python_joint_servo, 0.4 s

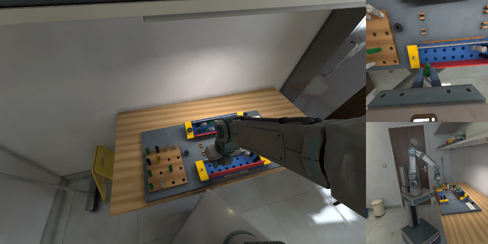R joints -41 -1 11 137 1 44 -2, 242 239 146, 0 0 -100, 81 -59 0, 16. Torso joints 484. Base. Head 40 50. Camera -18 200 671, 49 41 -77, 64 -77 0
arm.servo_j([-0.718, -0.019, 0.198, 2.392, 0.009, 0.768, -0.028])
arm.gripper.move(0.016)
torso.move(0.484)
base.move(0.000, 0.000, 0.000)
head.move(0.699, 0.877)

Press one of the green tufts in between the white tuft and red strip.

arm.servo_j([-0.558, 0.016, 0.045, 2.337, -0.007, 0.789, -0.329])
arm.gripper.move(0.000)
